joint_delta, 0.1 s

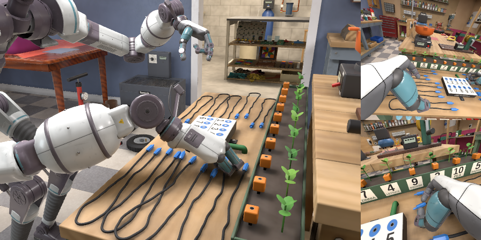R joints 77 35 -39 95 30 -59 80, 927 -146 0, 30 57 -76, 89 -46 1, 10, tips 25 37 133, 26 80 135, 9 54 93. L joints 60 63 -8 126 66 -69 69, 694 286 195, 17 -62 -77, -96 -27 0, 50, tips 22 -10 153, 21 -106 155, 9 -54 93. Torso joints 284. Base. Camera 1084 -857 409, -35 86 -37, 93 37 0

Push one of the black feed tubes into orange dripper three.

R511515494480582537422496t499502500i501495500m500500500 L501500500500500500500501t500500500m500500500 B500500500
